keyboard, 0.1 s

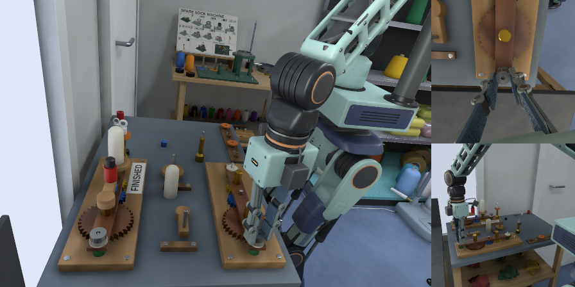R 136 371 400, 0 100 0, 91 0 42, 23. Base. Camera 447, 7 46 89, 99 -15 0

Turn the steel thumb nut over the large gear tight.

> e6 z11
